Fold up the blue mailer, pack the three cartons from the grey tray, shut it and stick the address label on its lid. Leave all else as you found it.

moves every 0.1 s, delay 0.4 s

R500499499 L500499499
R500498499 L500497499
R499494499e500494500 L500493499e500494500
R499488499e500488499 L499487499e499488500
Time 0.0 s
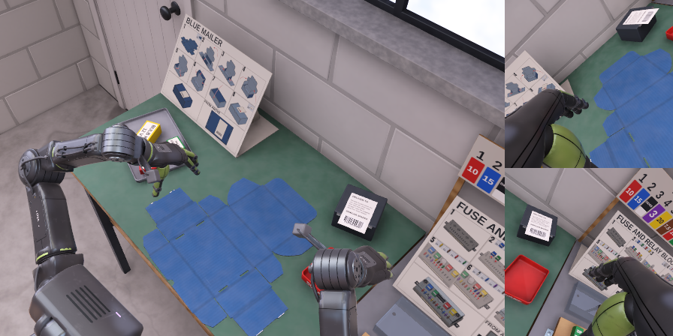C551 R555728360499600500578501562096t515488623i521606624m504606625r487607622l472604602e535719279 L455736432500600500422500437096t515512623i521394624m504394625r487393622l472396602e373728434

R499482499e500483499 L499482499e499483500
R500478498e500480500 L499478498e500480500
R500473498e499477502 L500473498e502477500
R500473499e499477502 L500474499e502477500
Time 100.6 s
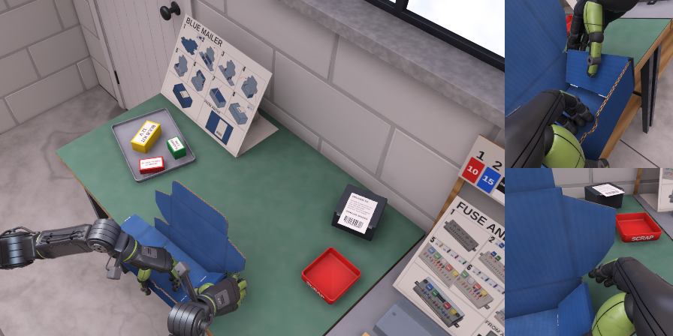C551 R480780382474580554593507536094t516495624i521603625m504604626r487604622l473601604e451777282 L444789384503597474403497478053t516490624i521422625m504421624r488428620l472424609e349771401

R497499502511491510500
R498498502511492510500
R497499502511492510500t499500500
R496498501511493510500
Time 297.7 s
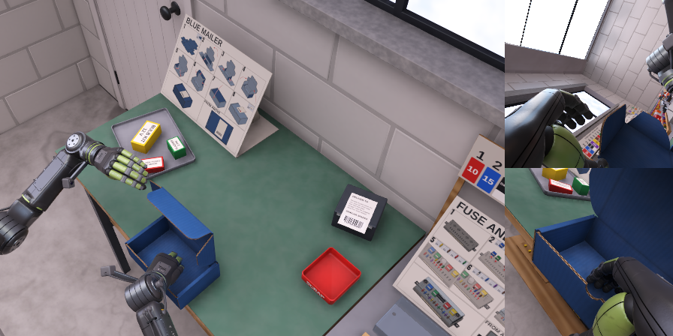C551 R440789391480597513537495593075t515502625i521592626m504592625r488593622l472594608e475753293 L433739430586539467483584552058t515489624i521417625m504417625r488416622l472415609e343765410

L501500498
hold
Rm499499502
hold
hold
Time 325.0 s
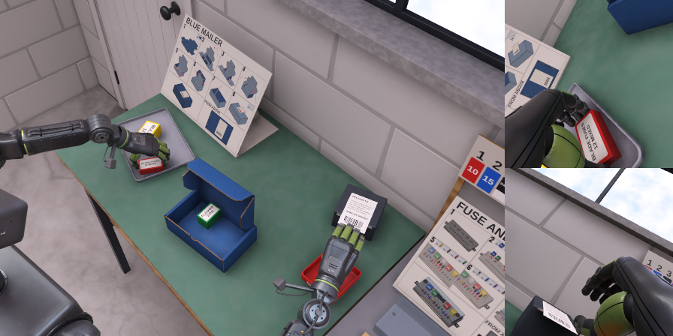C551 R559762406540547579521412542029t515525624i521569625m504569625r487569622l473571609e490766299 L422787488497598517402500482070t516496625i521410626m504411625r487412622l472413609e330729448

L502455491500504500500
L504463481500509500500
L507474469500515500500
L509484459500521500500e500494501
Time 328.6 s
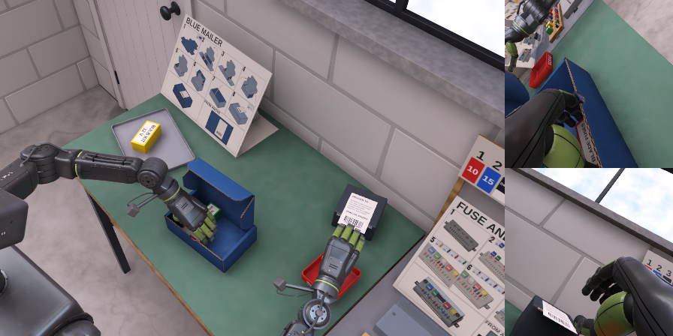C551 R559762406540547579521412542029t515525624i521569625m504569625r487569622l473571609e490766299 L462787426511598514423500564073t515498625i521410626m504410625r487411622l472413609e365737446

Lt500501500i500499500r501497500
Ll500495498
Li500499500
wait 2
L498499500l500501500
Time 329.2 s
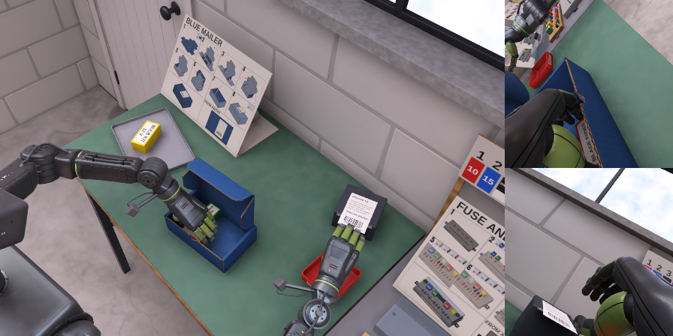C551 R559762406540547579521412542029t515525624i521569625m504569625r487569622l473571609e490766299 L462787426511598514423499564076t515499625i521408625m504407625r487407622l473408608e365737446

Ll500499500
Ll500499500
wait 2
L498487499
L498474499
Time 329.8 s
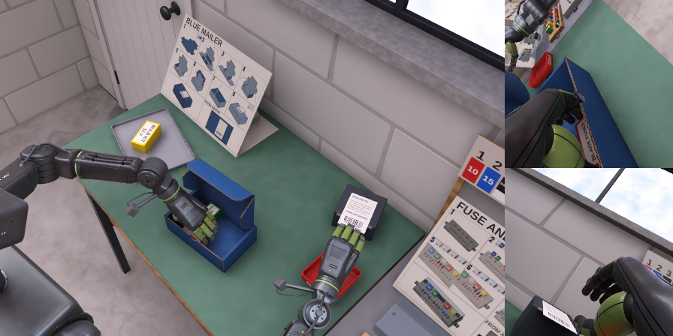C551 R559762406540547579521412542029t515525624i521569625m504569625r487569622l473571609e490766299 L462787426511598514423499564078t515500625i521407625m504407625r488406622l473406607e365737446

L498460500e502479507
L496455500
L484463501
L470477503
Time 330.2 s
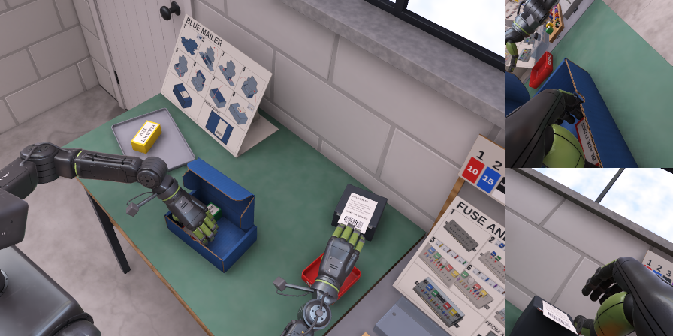C551 R559762406540547579521412542029t515525624i521569625m504569625r487569622l473571609e490766299 L462787426511598514423499564078t515500625i521407625m504407625r488406622l472404607e365737446

L460488511
L457496521t500496500i500505500m500505500r500504500l500504502
L459499528500500500500
L464500533501499500500i500505500m500505500r500504500
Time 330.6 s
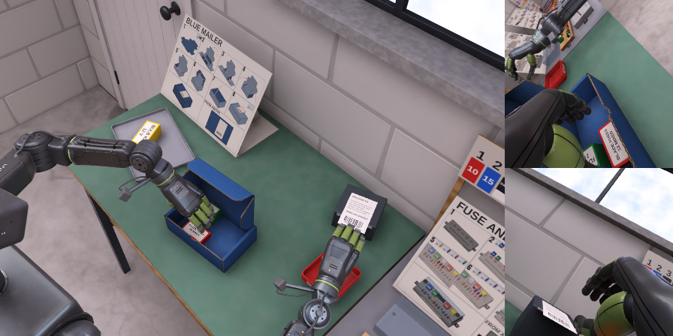C551 R559762406540547579521412542029t515525624i521569625m504569625r487569622l473571609e490766299 L460769426511598514423500564078t515500625i521407625m504407625r488406622l473404607e363728449

L471498539503497499500t500496500i500503500m500503500r500504500l500503501e468493499
L478498543504496498500m500501500e473493498
L483497546505495497500t501493500i500504500m500502500e480494498
L485497547506494496500t500499500i500501500m500501500
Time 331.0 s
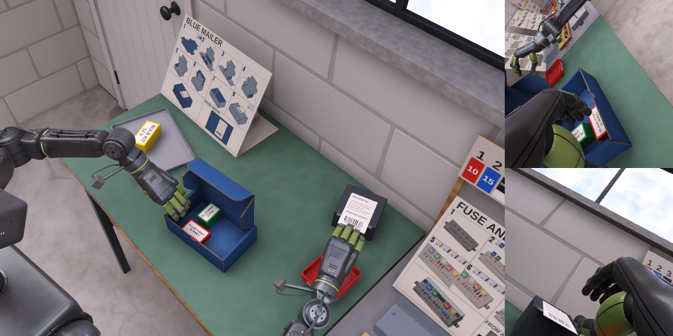C551 R559762406540547579521412542029t515525624i521569625m504569625r487569622l473571609e490766299 L443766434512598514423500564072t515497625i521411625m504410625r488409622l473407608e346727451

L486497548507494496500t500495500i500503500m500503500
L486496548507494496500t500502500i500498500m499500500
L486496548506494496500
L486497548506494496500m500499500
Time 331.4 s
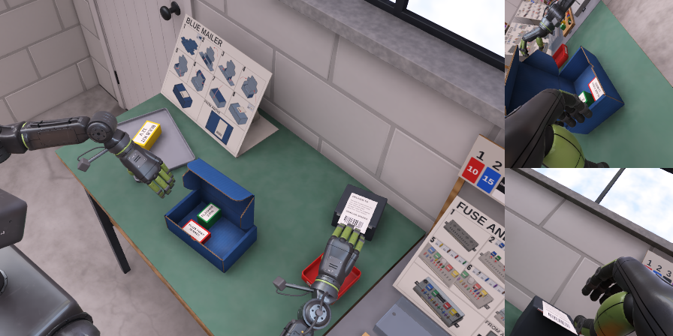C551 R559762406540547579521412542029t515525624i521569625m504569625r487569622l473571609e490766299 L432766453514597520420499560065t515493625i521414625m504413625r488412622l473410609e334724450

L486496549507494497500
L486497548507494497500
L487496548507494496500
L487497548506494496500e505498502
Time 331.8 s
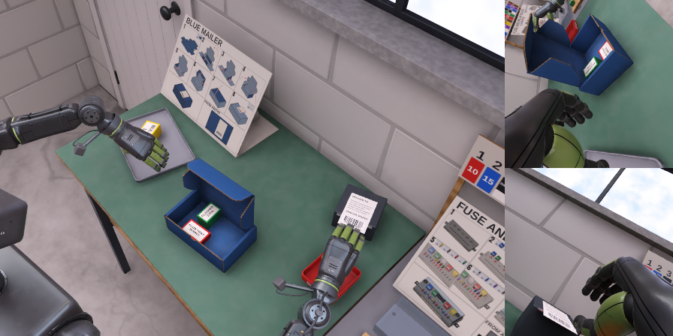C551 R559762406540547579521412542029t515525624i521569625m504569625r487569622l473571609e490766299 L426765474517594530415499552063t515492625i521414625m504414625r488412622l473410609e329724449

L487497548506494496500
L487499545506495497500
L491514532505496498500
L495527517503498498500
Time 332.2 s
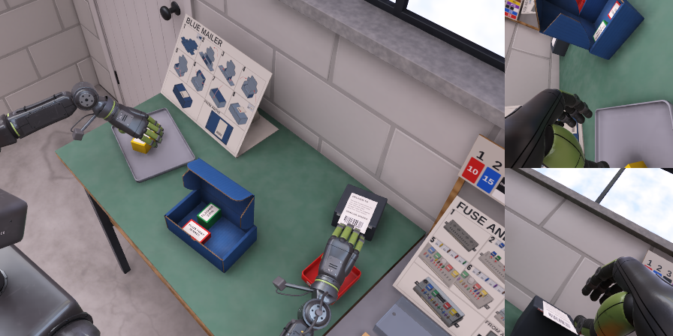C551 R559762406540547579521412542029t515525624i521569625m504569625r487569622l473571609e490766299 L420764496519590540410499544064t515493625i521413625m504414625r488412622l473410609e328724448

L497521506502499499500
hold
L499499498
L500499498
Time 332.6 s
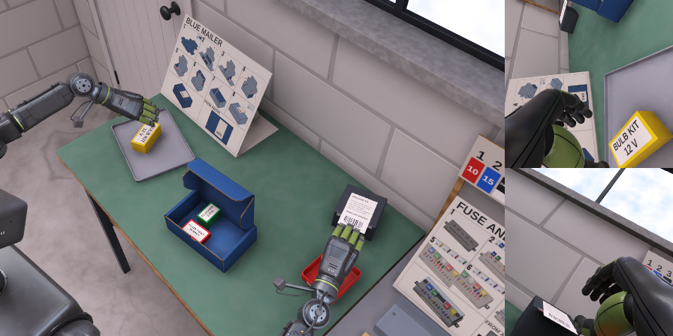C551 R559762406540547579521412542029t515525624i521569625m504569625r487569622l473571609e490766299 L415764513520586547408500538064t515493625i521413625m504414625r488412622l473410609e332725449

hold
hold
hold
L501498498
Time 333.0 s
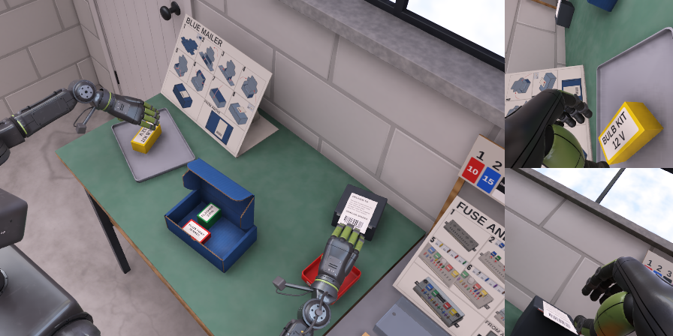C551 R559762406540547579521412542029t515525624i521569625m504569625r487569622l473571609e490766299 L414771516520585550407500537064t515493625i521413625m504414625r488412622l473410609e332727449

hold
hold
hold
L497509499t500498500i500502500m500501500r500502500l500502500
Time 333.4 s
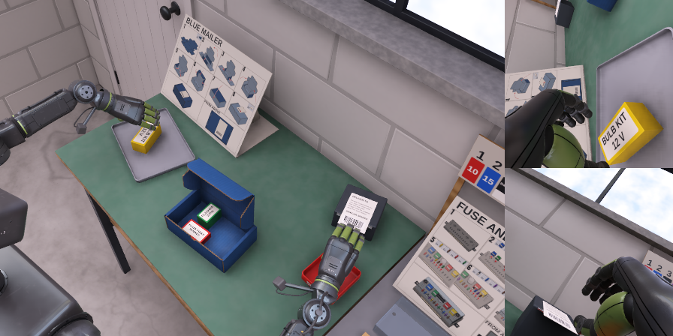C551 R559762406540547579521412542029t515525624i521569625m504569625r487569622l473571609e490766299 L414771516520585550407500537064t515493625i521413625m504414625r488412622l473410609e332727449

L495518498t500493500i500504500m500502500
L496521498t500498500i500502500m500501500
L498519499t500501500i500499500
L499519499i500498500
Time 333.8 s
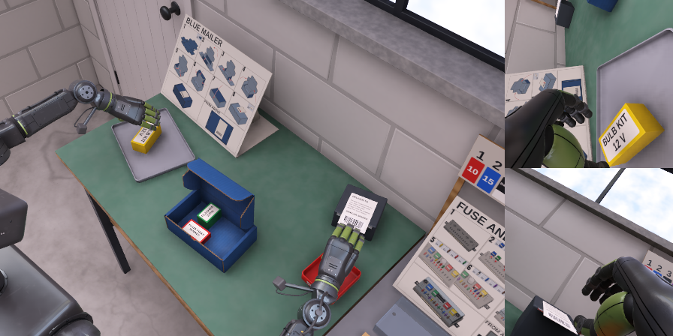C551 R559762406540547579521412542029t515525624i521569625m504569625r487569622l473571609e490766299 L415771516520585550407500537064t515493625i521413625m504414625r488412622l473410609e332727449

L499517499i500499500
L500510499
hold
hold
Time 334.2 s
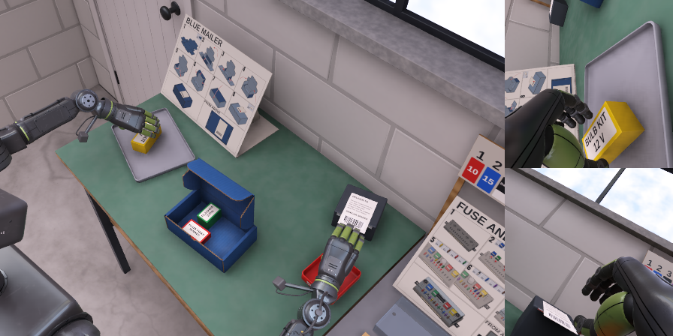C551 R559762406540547579521412542029t515525624i521569625m504569625r487569622l473571609e490766299 L413781516520585550407500537060t515490625i521415625m504415625r488414622l473412609e332731448

Lt500495500i500506500m500506500r500506500l500507500
Lt500489500i500512500m500512500r500512500l500513500
Lt500489500i500512500m500512500r500512500l500512500
Lt500490500i500505500m500505500r500505500l500505500
Lt500499500i500500499m500500499r500504500l500503500
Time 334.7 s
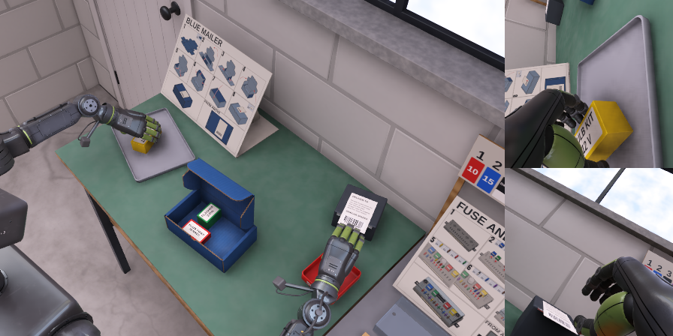C551 R559762406540547579521412542029t515525624i521569625m504569625r487569622l473571609e490766299 L413785516520585550407500537062t515492625i521415625m504415625r488414622l473412609e333733447

Lt500494499i500502500m500501499
Lt501490498i500506499m500503499
Lt501488498m500504499
Lt500487498i500508499m500506499r500503500l500502500
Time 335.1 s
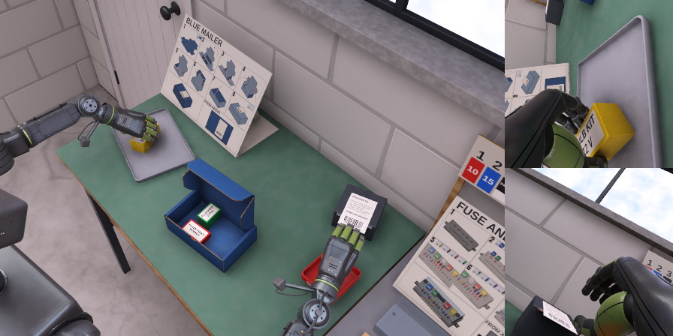C551 R559762406540547579521412542029t515525624i521569625m504569625r487569622l473571609e490766299 L413785515520585550407500537047t515485625i521424626m504424626r488426622l473425609e333733447

hold
hold
hold
hold
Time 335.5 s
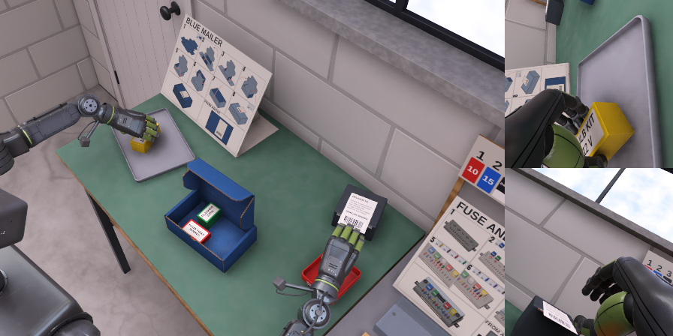C551 R559762406540547579521412542029t515525624i521569625m504569625r487569622l473571609e490766299 L413785516520585550407500537046t516484624i521424625m504423625r488427622l473426609e333733447

hold
L499499499
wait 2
L499478499e497488503
L499458497e493479505
L502453490500501500500
L504463481500502500500
L508475470500503500500
L512486460499504500500
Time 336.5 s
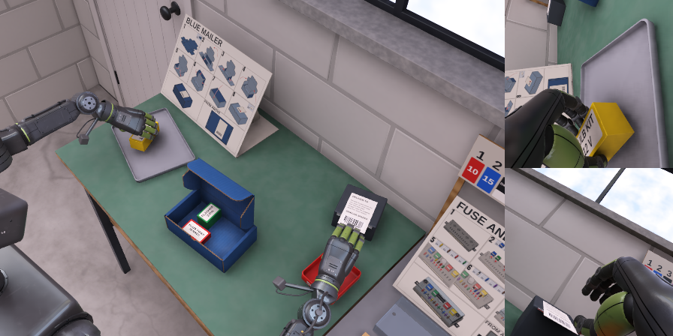C551 R559762406540547579521412542029t515525624i521569625m504569625r487569622l473571609e490766299 L413779516520584550407500537045t515484624i521424625m504424625r487429622l473428609e333732447

L514494453499505500500
L514495451500505500500
L515495450500505500500
L515495450500505500500e495497499
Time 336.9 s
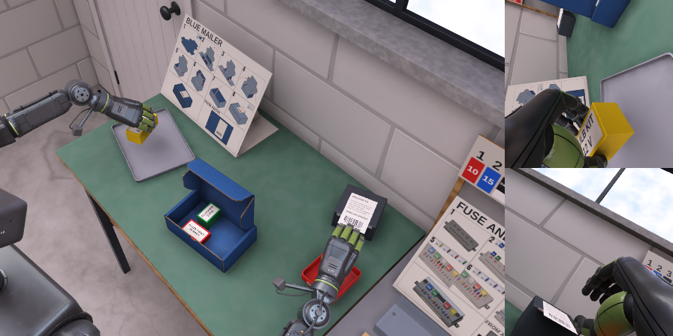C551 R559762406540547579521412542029t515525624i521569625m504569625r487569622l473571609e490766299 L415766509521584549408500539045t515484624i521424625m504424625r487429622l473428609e327725448

L514496451500505500500e498497500
L514496451499505500500e502499501
L514496451499505500500
L515495451500505500500
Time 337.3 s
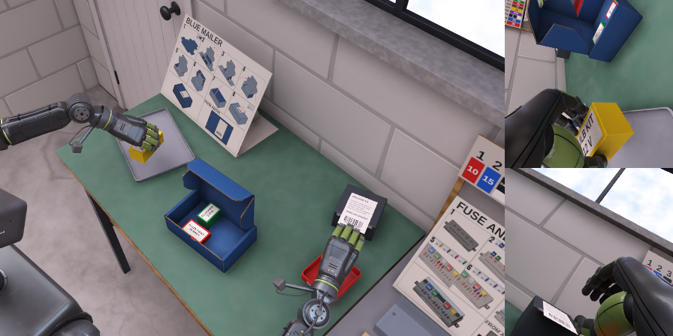C551 R559762406540547579521412542029t515525624i521569625m504569625r487569622l473571609e490766299 L423764486524585547411500546045t515484624i521424625m504424625r487429622l473428609e322724446

L514495451500505500500
L514495451499505500500
L514496451499505500500
L514496452500504500500
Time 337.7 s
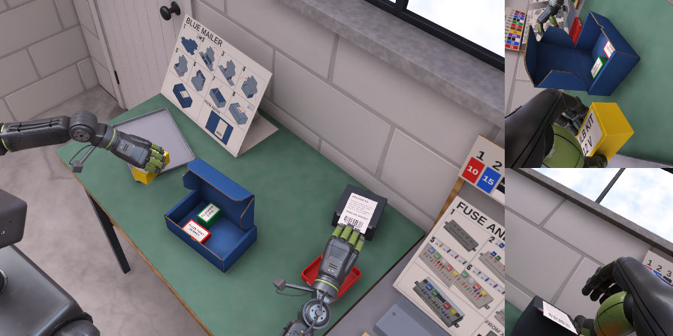C551 R559762406540547579521412542029t515525624i521569625m504569625r487569622l473571609e490766299 L430762465528585545415500553045t515484624i521424625m504424625r487429622l473428609e322724447

L516496454500504500500
L519496458500504499500
L523498464500504499500
L527500470500503500500e539506502
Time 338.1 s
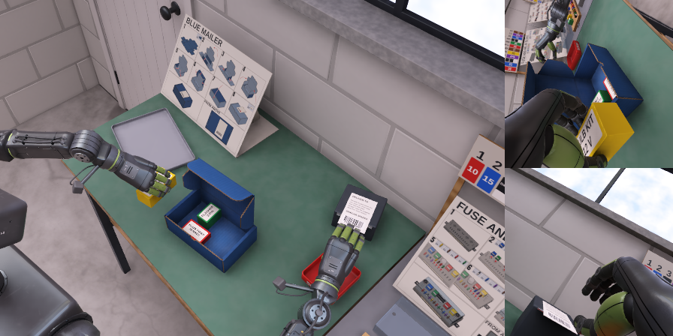C551 R559762406540547579521412542029t515525624i521569625m504569625r487569622l473571609e490766299 L437761444531585543419500558045t515484624i521424625m504424625r487429622l473428609e328726448

L533502478499502500500
L539504485499502500500
L543506491
L546506496t499487498i499507499r500501499
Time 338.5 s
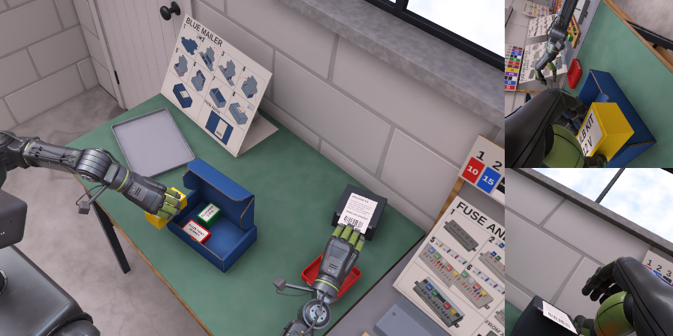C551 R559762406540547579521412542029t515525624i521569625m504569625r487569622l473571609e490766299 L445760429533585542422500562045t515484624i521424625m504424625r487429622l473428609e341730450

L548506498
L546506499
L528504499
L508500500
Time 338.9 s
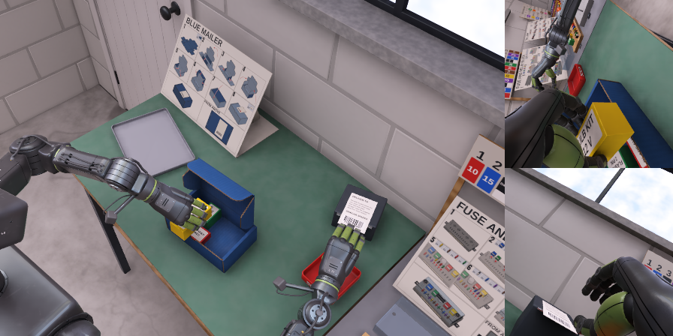C551 R559762406540547579521412542029t515525624i521569625m504569625r487569622l473571609e490766299 L465763421533585540423500564045t515484624i521424625m504424625r487429622l473428609e360732449

hold
hold
hold
hold
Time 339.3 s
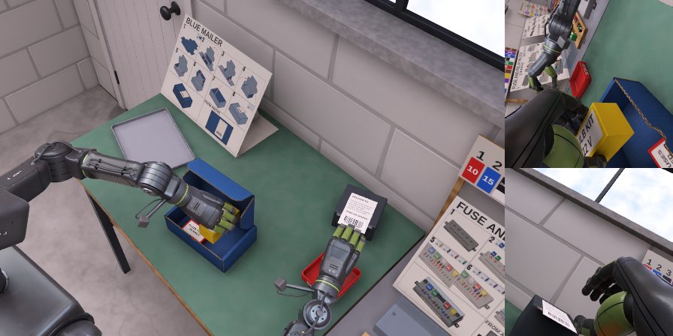C551 R559762406540547579522412542029t515525624i521569625m504569625r487569622l473571609e490766299 L480765421533585540424499564045t515484624i521424625m504424625r487429622l473428609e376733444

L499500500
hold
L498499501
hold
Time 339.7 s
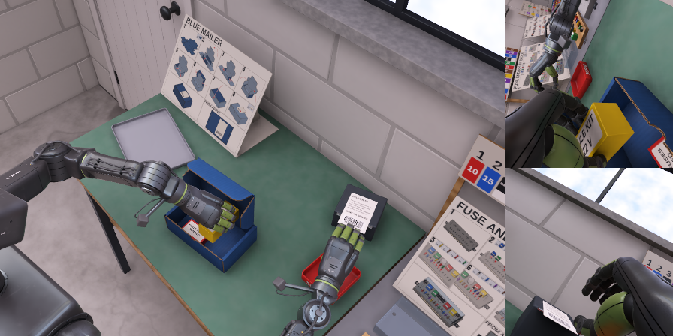C551 R559762406540547579521412542029t515525624i521569625m504569625r487569622l473571609e490766299 L480765421534585540424500564045t515484624i521424625m504424625r487429622l473428609e376733444

hold
hold
L499510499
L500522499
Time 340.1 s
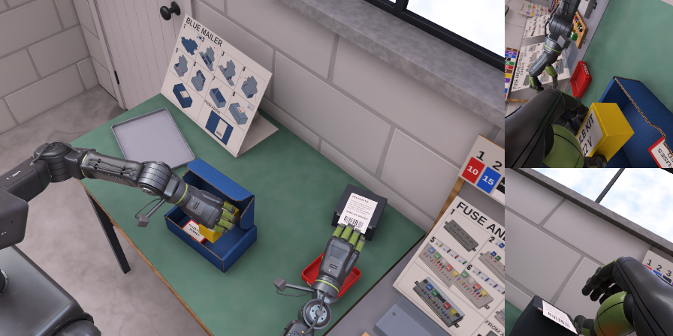C551 R559762406540547579521412542029t515525624i521569625m504569625r487569622l473571609e490766299 L480765421534585540424500564045t515484624i521424625m504424625r487429622l473428609e376733444

L500528499
L499527500
L498526500
L498523500
L499517500
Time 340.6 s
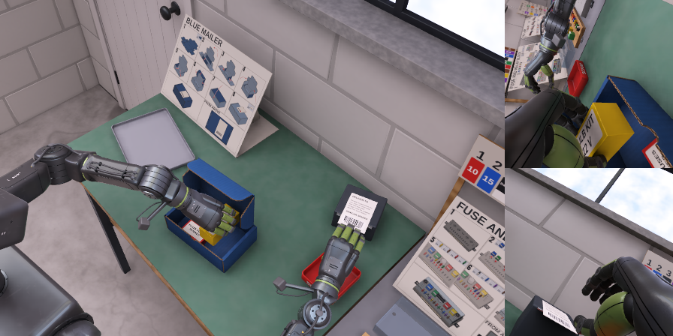C551 R559762406540547579521412542029t515525624i521569625m504569625r487569622l473571609e490766299 L480769421534585540424500565045t515484624i521424625m504424625r487429622l473428609e376736443

L499511500t499491499i500506499m500504499
L499505500t500497500i500502500m500501500r500501500
Lt500501500i500499500m500499500r500499500l500499500
Lt500503500i500496500m500496500r500496500l500496500
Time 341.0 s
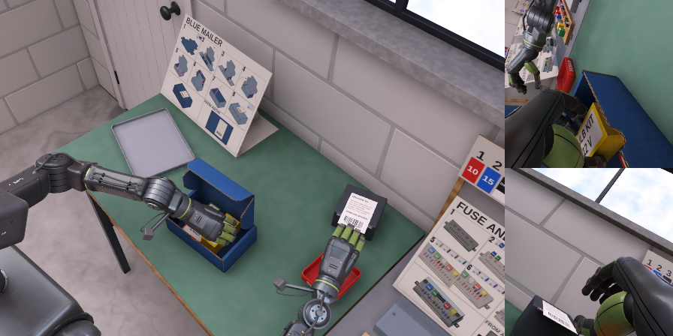C551 R559762406540547579521412542029t515525624i521569625m504569625r487569622l473571609e490766299 L480781421534585540424500565045t515484624i521424625m504424625r487429622l473428609e374742441

Lt500503500i500496500m500496500r500495500l500495500
Li500497500
hold
Lr500497501
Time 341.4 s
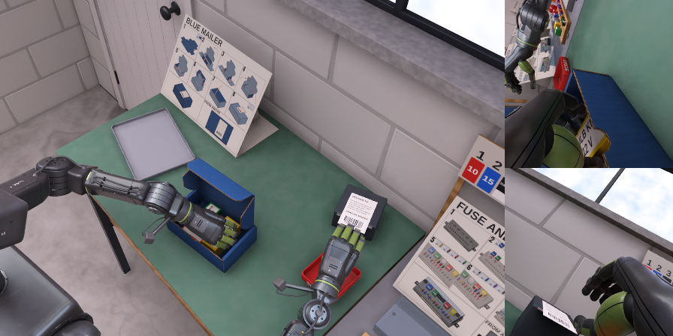C551 R559762405540547579521412542029t515525624i521569625m504569625r487569622l473571609e490766299 L481785421534585541424500565047t515485625i521424625m504424626r487429621l473428609e374743440

hold
hold
hold
L499488500
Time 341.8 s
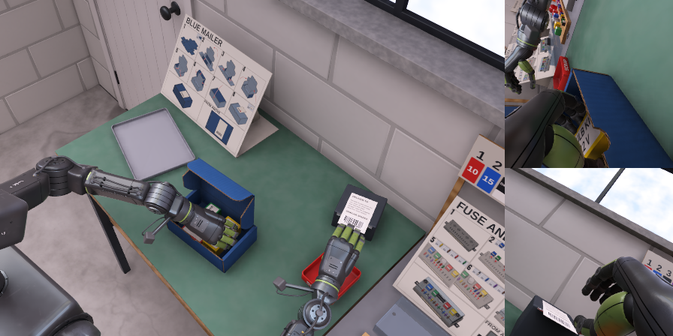C551 R559762406540547579521412542029t515525624i521569625m504569625r487569622l473571609e490766299 L481785421534585540424500565053t515488625i521420625m504420626r487425621l473424609e374743440

L498475499t500503500i500497500m500497500r501490500l500493500
L497460498t500502500l500494500e503479509
L493454495500498500500r500494500l500492500
L481459488498494500500r500499500
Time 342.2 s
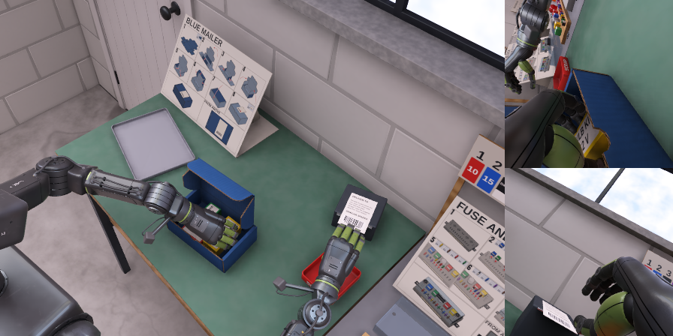C551 R559762406540547579521412542029t515525624i521569625m504569625r487569622l473571609e490766299 L481785421534585540424500565054t515488625i521419625m504419626r487424621l473423609e374743440

L470470481496491501500i500499500l500497500
L468473481494486501500l500499500
L472471485493481501500
L482465493491476502500
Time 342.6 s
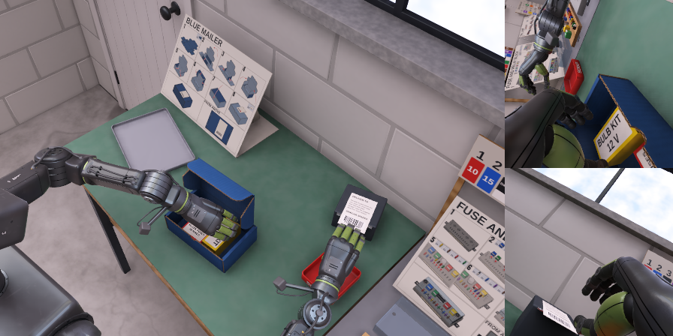C551 R559762406540547579521412542029t515525624i521569625m504569625r487569622l473571609e490766299 L480773421534585541423500564058t515490625i521417625m504417626r488416622l473418609e375736443

L492459501489473502500
L498456506488471502500
L500456509487470502500
L503460512487470502500
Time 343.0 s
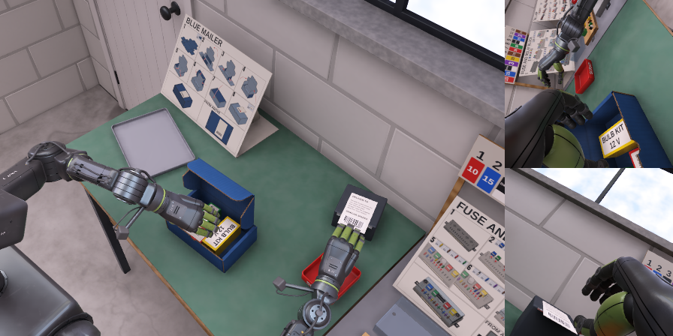C551 R559762406540547579521412542029t515525624i521569625m504569625r487569622l473571609e490766299 L467758413525588540412504547059t515490625i521416625m504416626r488416622l473413609e372734445

L507467517488470503500e522468496
L514477522488470503500e515460499
L520485527488470502500e511456499
L527494533488471501500e514468494
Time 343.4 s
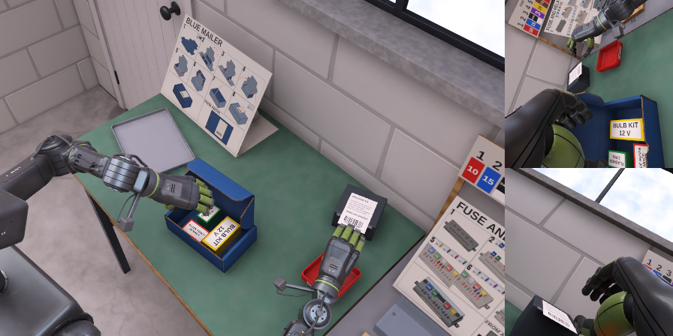C551 R559762406540547579521412542029t515525624i521569625m504569625r487569622l473571609e490766299 L465740415507595530400506505059t515490625i521416625m504416626r488416622l473413609e381726444

L532500538489471501500e522484487
Re498499503 L535504539489472501500e529491481
L534507537490474501500
L521505524494483500500
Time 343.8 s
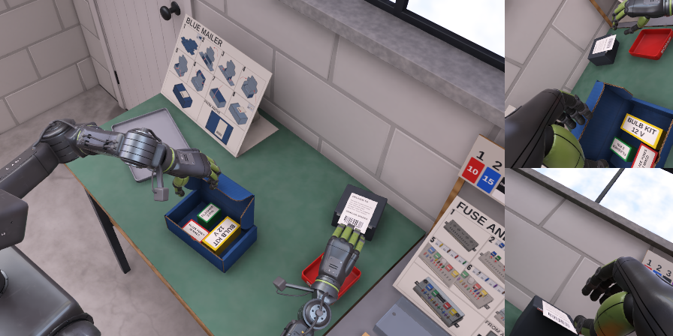C551 R559762406540547579521412542029t515525624i521569625m504569625r487569622l473571609e490766299 L471730423494599512408499461059t515490625i521416625m504416626r488416622l473413609e388711443

L506501509
hold
hold
L499500500500500500500
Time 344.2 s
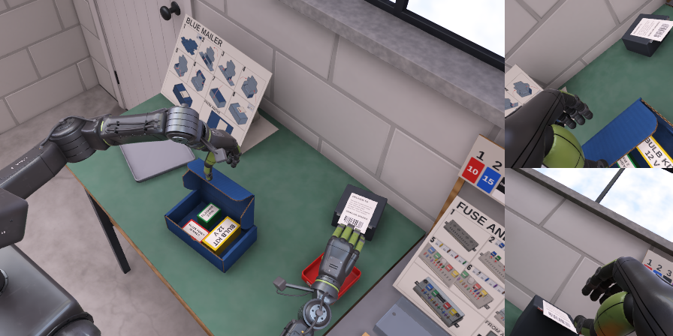C551 R559762406540547579521412542029t515525624i521569625m504569625r487569622l473571609e489766299 L483731437490599494429489431059t515490625i521416625m504416626r488416622l473413609e399705436

hold
L498504497499500501500t500498500i500501500m500501500r500501500l500501500
L494515494497500502500t501492500i500504500m500503500
L491523492496500503500t500497500i500502500m500501500r500503500l500503500
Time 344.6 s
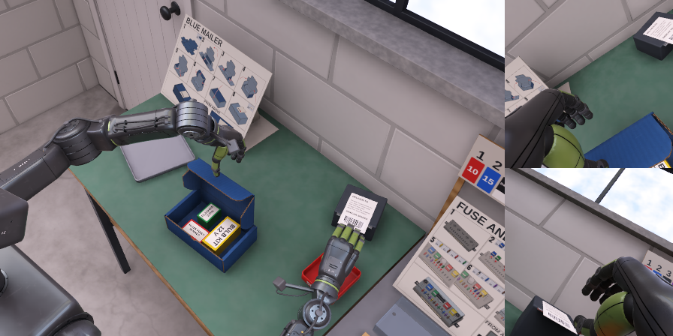C551 R559762406540547579521412542029t515525624i521569625m504569625r487569622l473571609e489766299 L486732441491599490436487424059t515490625i521416625m504416626r488416622l473413609e401704435

L490524492496500503500t501488499i500507500m500504499
L489520491t500499500i500501500m500501500r500504500l500504500
L489514489502500498500t500489498i500506499m500504499r500503500
L489508488506500496500t500482497i500510499m500507499r500505500l500505500
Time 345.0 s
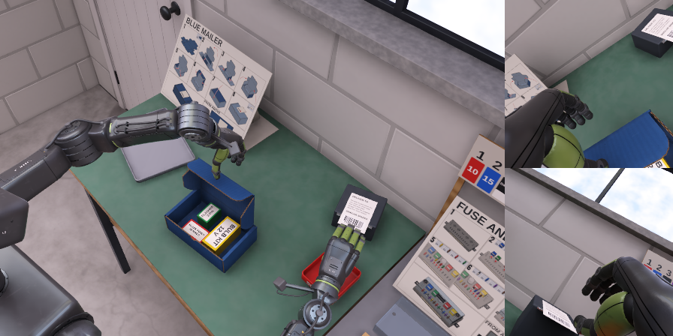C551 R559762406540547579521412542029t515525624i521569625m504569625r487569622l473571609e489766299 L486735440489599488437484424056t515488625i521417625m504417626r488416622l473414609e401706435

L488506488507500495500t501474493i500514497m500509498
L487508487507500494500t501484497i500509499m500507499r500503500e488508508
L485514485508500493500t499514502i500496501m500499501
L484519484509500492500t499522504i500493502m500496502
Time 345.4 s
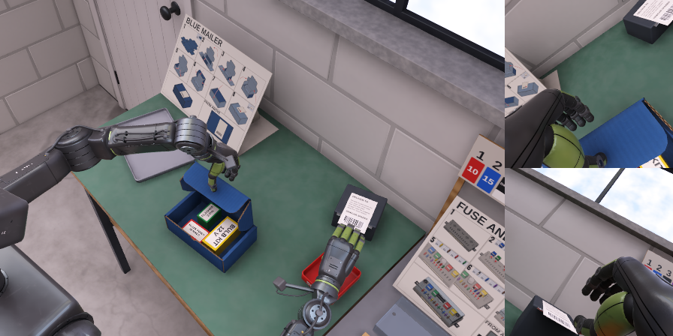C551 R559762406540547579521412542029t515525624i521569625m504569625r487569622l473571609e489766299 L482744436488598486437481425046t516482624i521422625m504420625r488420622l473418609e398713437

L484523484508500493500t499524503i500492501
L486525484507500493500t499517500i500494500m500497500r500498500l500498500
L487527486507500493500t500510500m500498500
L490522489506501495500t500505500i500499500
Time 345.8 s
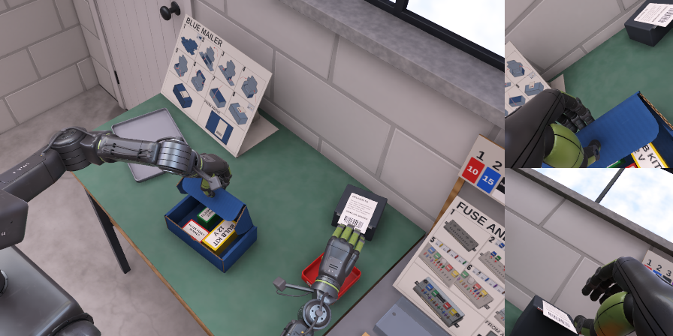C551 R559762406540547579521412542029t515525624i521569625m504569625r487569622l473571609e490766299 L478747431497600497436496423023t516467622i521429624m504428624r488424622l473422609e393717440

L494512494t501491500i500504500m500502500r500505500l500504500
L498504498501500499500t501484500i500505500r500505500
Lr500501500
Lt500489499m500503499r500502499
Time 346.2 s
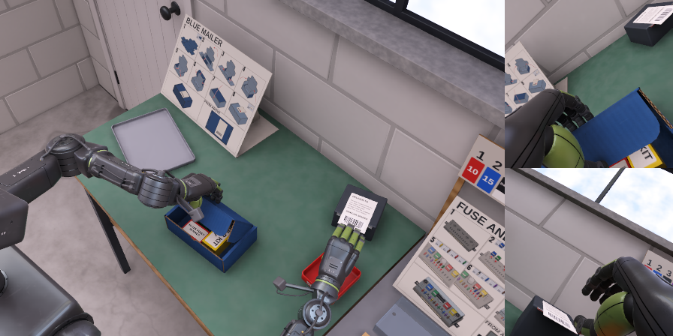C551 R559762406540547579521412542029t515525624i521569625m504569625r487569622l473571609e490766299 L473758425508599509437512424058t514493624i521420625m504421625r488422622l473421609e387725442

Lt500493499i500504499r500503499
Lr500502500
Lm500503500
Li500503500
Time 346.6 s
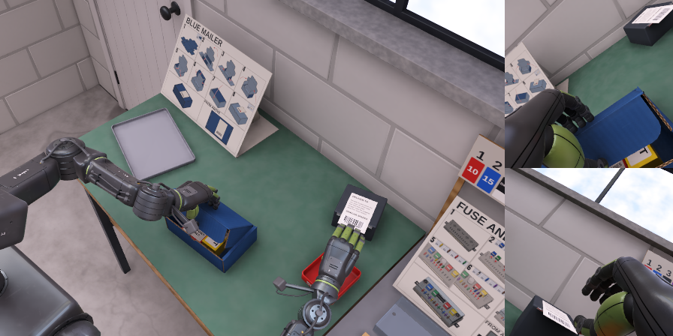C551 R559762406540547579521412542029t515525624i521569625m504569625r487569622l473571609e490766299 L472760423510599513437516424051t515487625i521422626m504422625r488424622l473424609e386727441

L498501499t500496500i500502500m500502500
L497506497502500498500t500499500i500501500m500501500r500501500
L496512495504500496500t500501500i500499500m500499500r500499500l500499500
L496515493505500496500m500499500r500499500e499508498
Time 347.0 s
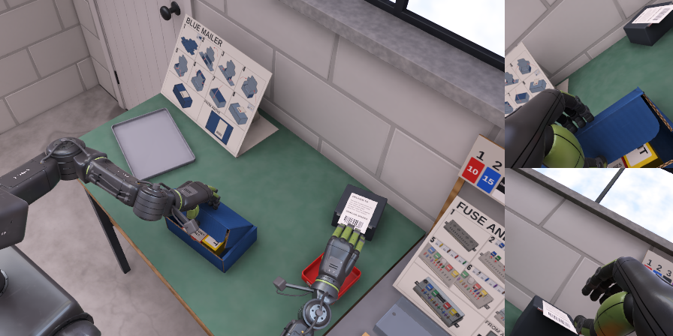C551 R559762406540547579521412542029t515525624i521569625m504569625r487569622l473571609e490766299 L472761424510599513437516424048t515485624i521422625m504422625r488425622l473424609e386727441

L496515493505500496500e500507498
L496514493503500497500e499508498
L495513493t501499500i500498500m500499500r500498500l500497500e499507498
L494511494495500504500r500497500
